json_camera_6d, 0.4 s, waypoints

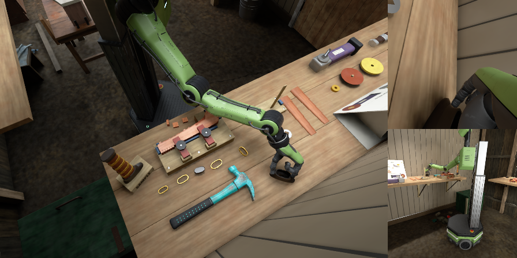R 329 163 771, -12 88 45, 98 17 -6, 39, tips 15 10 124, 16 83 126, 7 44 69, -10 41 61. Base. Camera 1623, -1 -43 -90
{"arm": {"position": [0.329, 0.163, 0.771], "rotation": [0.128, -0.436, 0.891, 0.984, 0.168, -0.059], "gripper": 0.039, "thumb": [0.015, 0.010, 0.124], "index": [0.016, 0.083, 0.126], "middle": [0.007, 0.044, 0.069], "ring": [-0.010, 0.041, 0.061]}, "base": [0.000, 0.000, 0.000]}

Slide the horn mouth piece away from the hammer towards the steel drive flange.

{"arm": {"position": [0.332, 0.166, 0.770], "rotation": [0.049, -0.351, 0.935, 0.996, 0.089, -0.018], "gripper": 0.024, "thumb": [0.015, 0.013, 0.124], "index": [0.016, 0.080, 0.126], "middle": [0.006, 0.044, 0.068], "ring": [-0.010, 0.041, 0.061]}, "base": [0.000, 0.000, 0.000]}
